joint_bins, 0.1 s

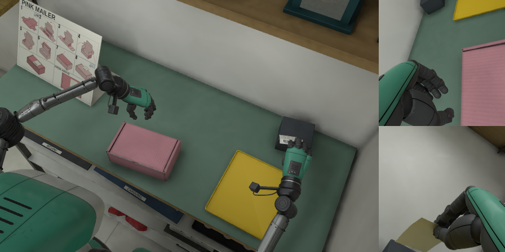R joints 20 35 9 87 97 -17 -61, 662 -421 192, 86 10 -50, 49 6 87, 0, tips 14 40 124, 20 50 125, 4 53 126, -12 48 121, -28 49 110. L joints 83 38 -70 85 85 -69 -13, 579 91 155, -4 7 -100, -55 83 9, 25, tips 15 -27 125, 21 -67 125, 4 -66 126, -12 -68 121, -28 -69 109. Torso joints 240. Base. Camera -11 -346 1208, 50 21 -84, 40 -91 1

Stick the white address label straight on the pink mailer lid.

125 137 120 131 139 138 126 0 128 128 128 128 128 128 128 128 128 128 128 128 128 128 128 128 128 128 128 128 128 128 67 128 128 128 128 128 128 128 128 128 128 128 128 128 128 128 128 128 128 128
